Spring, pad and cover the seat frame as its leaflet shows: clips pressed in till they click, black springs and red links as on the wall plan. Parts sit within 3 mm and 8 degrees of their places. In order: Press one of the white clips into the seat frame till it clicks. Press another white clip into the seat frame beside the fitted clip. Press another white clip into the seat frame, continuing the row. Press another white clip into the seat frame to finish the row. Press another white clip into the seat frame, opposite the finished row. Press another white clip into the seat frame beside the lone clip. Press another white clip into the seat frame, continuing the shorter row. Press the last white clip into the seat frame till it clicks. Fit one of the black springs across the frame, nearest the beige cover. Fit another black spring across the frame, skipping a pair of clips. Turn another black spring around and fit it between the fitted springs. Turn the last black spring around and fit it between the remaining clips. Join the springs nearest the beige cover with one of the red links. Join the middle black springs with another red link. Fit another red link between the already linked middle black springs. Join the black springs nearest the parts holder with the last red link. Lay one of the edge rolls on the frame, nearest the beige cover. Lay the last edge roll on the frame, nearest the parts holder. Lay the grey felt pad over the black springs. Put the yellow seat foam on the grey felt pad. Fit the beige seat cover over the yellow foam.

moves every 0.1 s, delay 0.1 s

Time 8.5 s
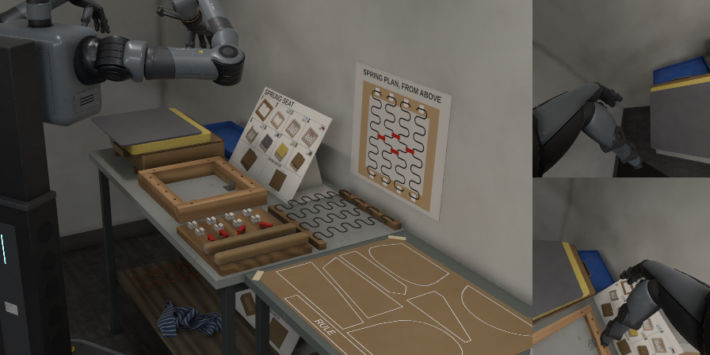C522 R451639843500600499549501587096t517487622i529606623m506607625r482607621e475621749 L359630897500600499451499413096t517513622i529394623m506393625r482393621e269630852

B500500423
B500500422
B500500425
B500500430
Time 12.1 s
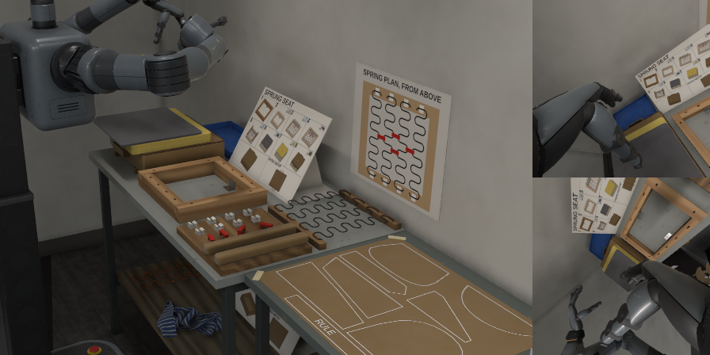C522 R444615801469481593498598519096t517487622i529606623m506607625r482607621e447605665 L425630874500600499417499444096t517513622i529394623m506393625r482393621e329630875

R548456508515537562500
R556458503518538563500
R559469495518536562500
R558481488519535562500
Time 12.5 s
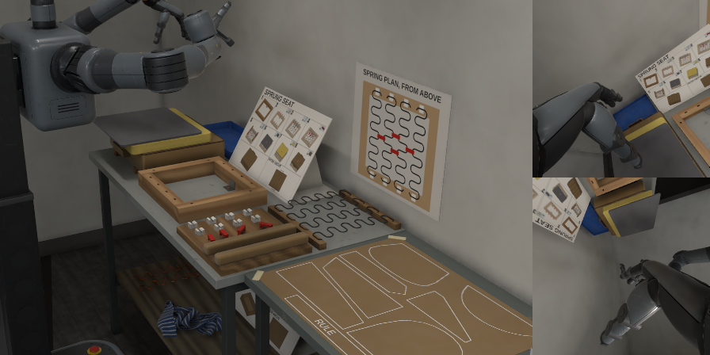C522 R468598804548471583439556555096t517487622i529606623m506607625r482607621e446603664 L425630874500600499417499444096t517513622i529394623m506393625r482393621e329630875

R553494482520534561500
R547507478520534560500e502499503
R540517475519534558500e501496502
R531523474518533554500e501497502
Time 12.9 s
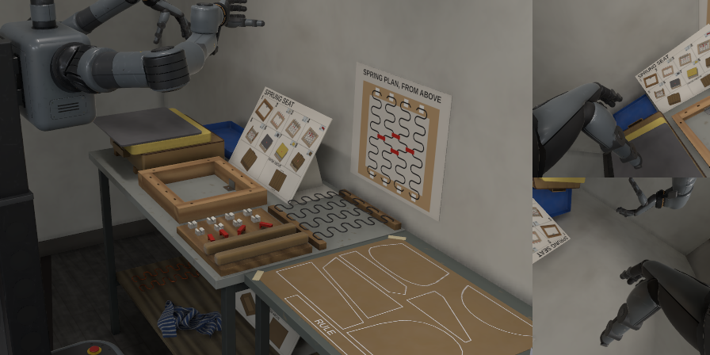C522 R492599795587521544459483590096t517487622i529606623m506607625r482607621e447602665 L425630874500600499417499444096t517513622i529394623m506393625r482393621e329630875

R521529473517533549500e501499502
R513532473515533545500e501498502
R506532473513532541500
R501531474511531537500
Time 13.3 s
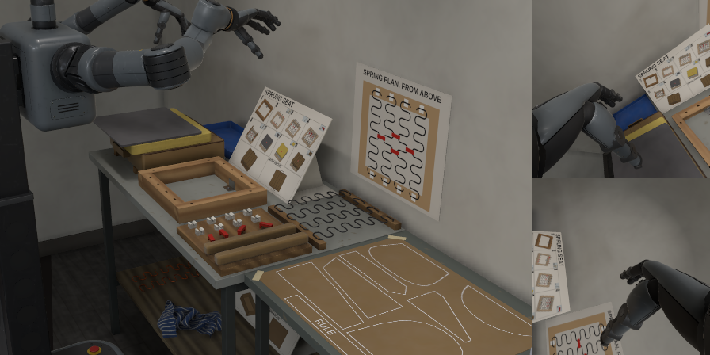C522 R500614782565574516529456585096t517487622i529606623m506607625r482607621e447601665 L425630874500600499417499444096t517513622i529394623m506393625r482393621e329630875

R496529475508530532500
R492526477505528528500
R489522479504526524500
R488519481502523520500
